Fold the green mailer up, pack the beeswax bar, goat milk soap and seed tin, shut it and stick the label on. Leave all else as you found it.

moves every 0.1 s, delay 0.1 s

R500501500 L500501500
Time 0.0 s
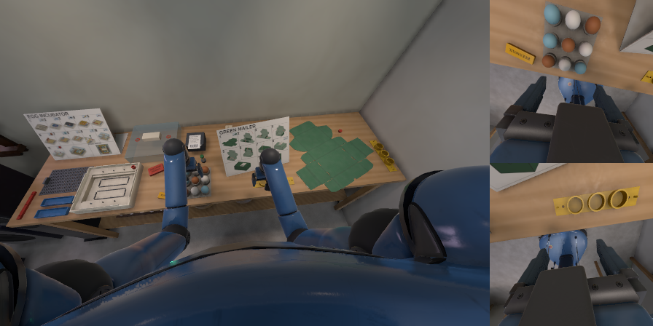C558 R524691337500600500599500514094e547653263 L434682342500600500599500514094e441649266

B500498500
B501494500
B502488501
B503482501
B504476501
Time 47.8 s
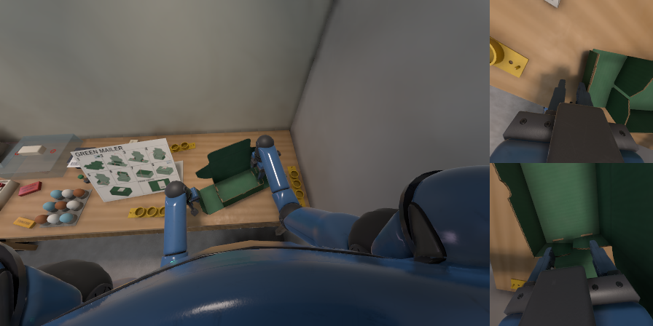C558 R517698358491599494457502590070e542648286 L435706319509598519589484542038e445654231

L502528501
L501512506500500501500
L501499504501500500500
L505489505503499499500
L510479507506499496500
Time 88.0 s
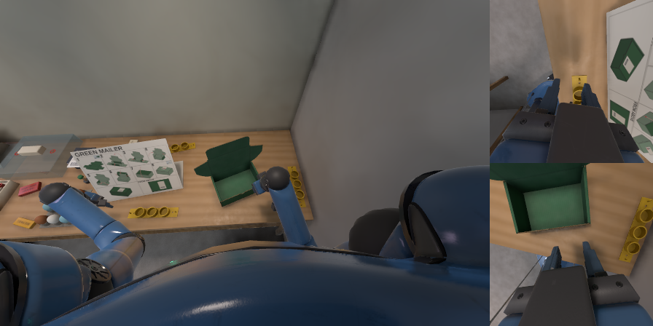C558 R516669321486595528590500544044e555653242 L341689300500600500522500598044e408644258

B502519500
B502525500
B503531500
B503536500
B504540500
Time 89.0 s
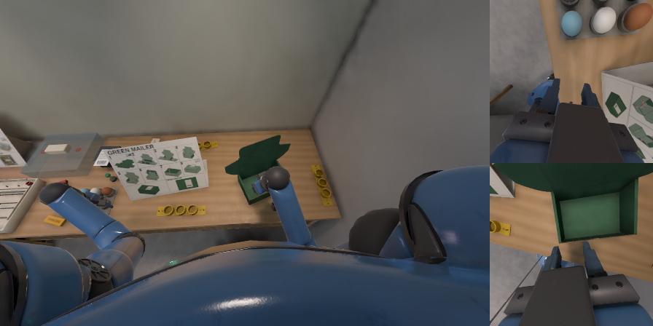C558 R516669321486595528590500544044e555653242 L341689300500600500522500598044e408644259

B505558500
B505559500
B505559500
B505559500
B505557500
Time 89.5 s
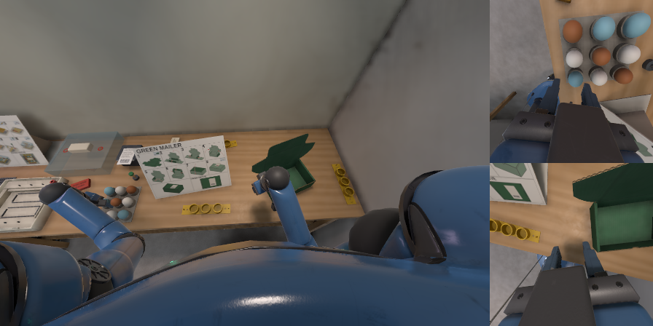C558 R516669321486595528590500544044e555653242 L341689300500600500522500598044e408644258

B505555500
B504553500
B504550500
B504546500
B504541501
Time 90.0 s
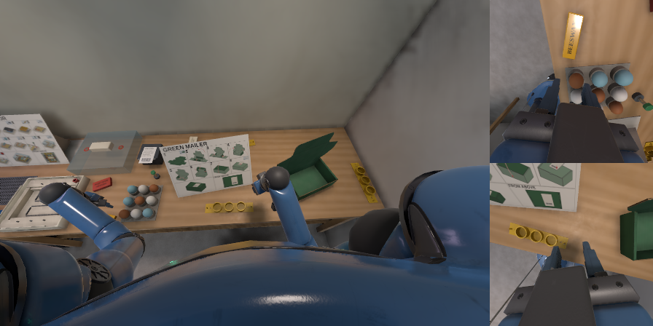C558 R517669321486595528590500544044e556653242 L342689300500600500522500598044e409644259

B503536500
B503531500
B502526500
B502520500
B501514500
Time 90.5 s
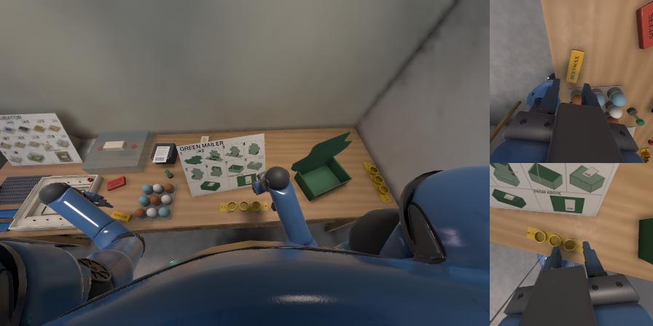C558 R517669321486595528590500544044e556653242 L342689300500600500522500598044e409644258

B501507500
hold
hold
R502502500
hold
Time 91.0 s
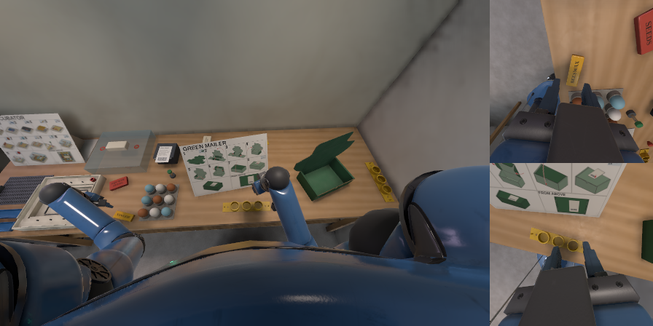C558 R516669321486595528590500544044e555653242 L341689300500600500522500598044e408644258

hold
hold
hold
hold
hold
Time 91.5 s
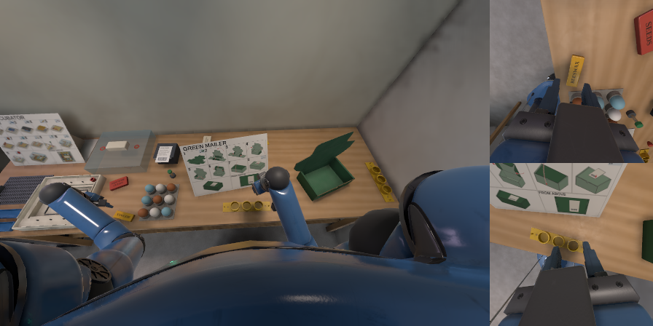C558 R516669321486595528590500544044e556653242 L342689300500600500522500598044e409644258

L505513503500500500516
L507526506
L506532505
L504530504
L502519502
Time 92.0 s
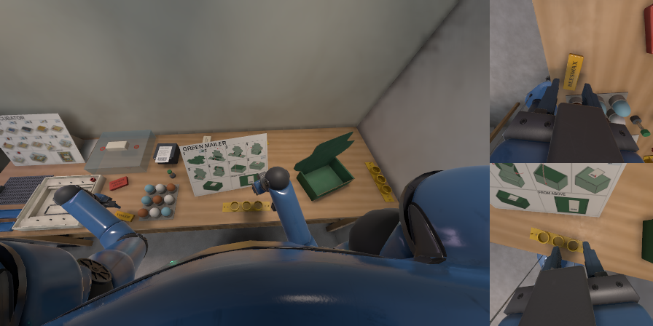C558 R516669321486595528590500544044e556653242 L344701302500600499522500598060e411645258

hold
hold
hold
hold
hold
L500512500
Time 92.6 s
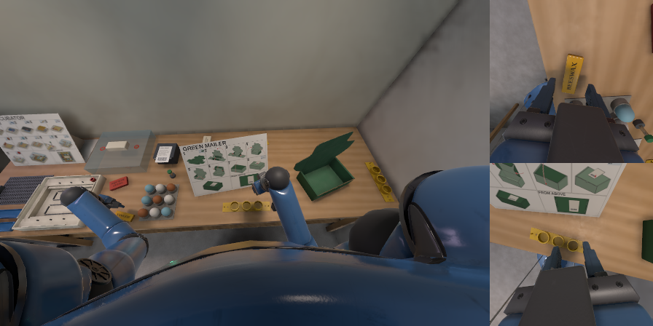C558 R516669321486595528590500544044e555653242 L344702302500600500522500598060e411645258

L501523500501501501500
L501527500
L501526500
L500520500
L500514500
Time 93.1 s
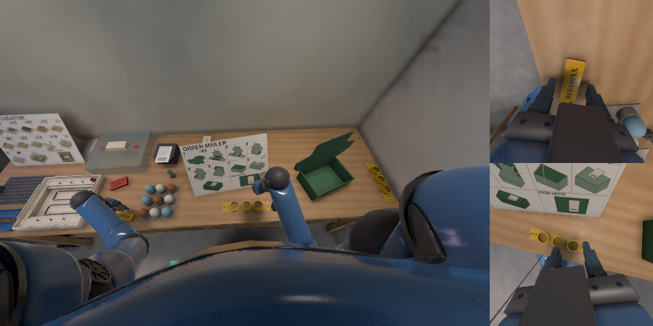C558 R516669321486595528590500544044e555653242 L345714302500600500523500597060e411645258

L500508500
hold
hold
L500500500500500500472
hold
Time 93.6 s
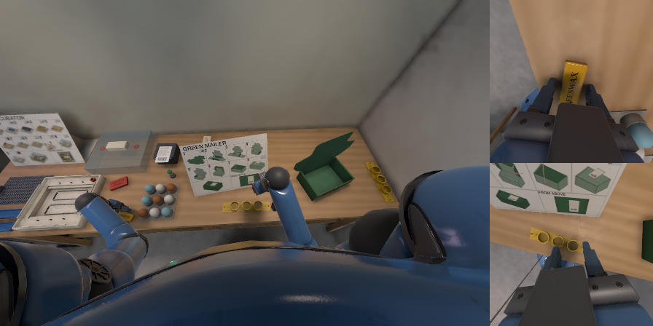C558 R516669321486595528590500544044e555653242 L345716302499600501523500597060e411645259

hold
hold
hold
hold
hold
L500496500500500500495
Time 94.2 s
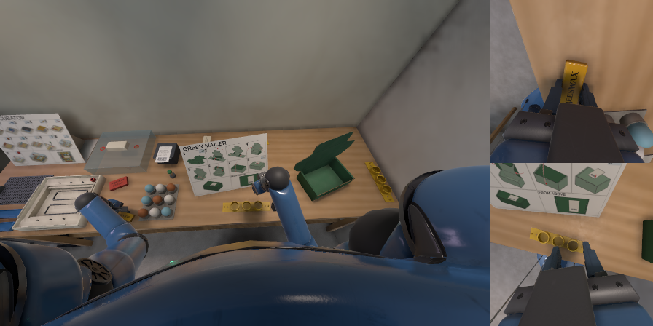C558 R516669321486595528590500544044e555653242 L345716302499600501523500597035e411645258

L500487499
L500472499
L500462500
L501473500
hold
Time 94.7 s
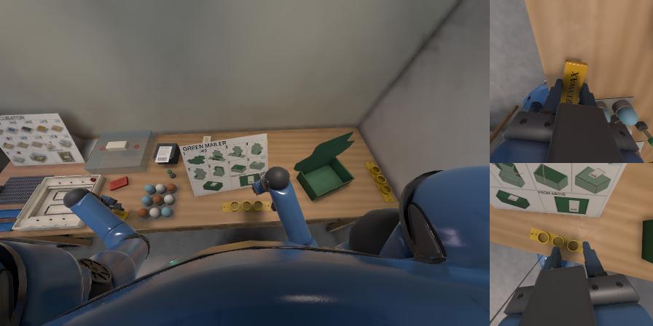C558 R516669321486595528590500544044e555653242 L345702302499600501523499597035e412645258

L500501500
hold
hold
hold
hold
L500478498501504501500
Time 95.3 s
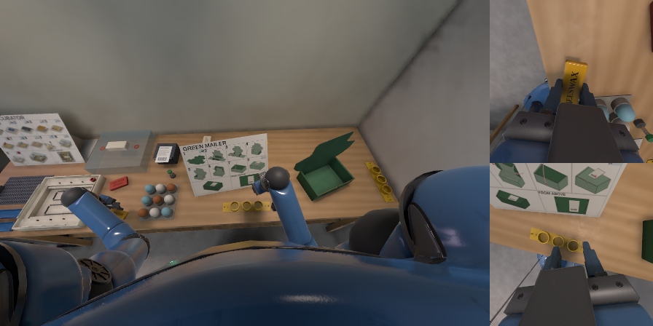C558 R516669321486595528590500544044e556653242 L345702302499600500523500597035e412645258

L503456497501509502500
L518455499502511503500
L536467502503511504500
L548480504504511505500
L554488505504511506500
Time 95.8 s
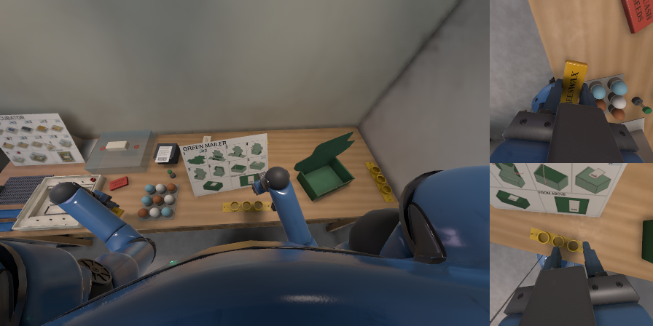C558 R516669321486595528590500544044e556653242 L355684302494600505539498592035e423650253

L555492505504511505500
L555493505504511504500
L555494505504511503500
L555494505504511503500
L555493506504511502500
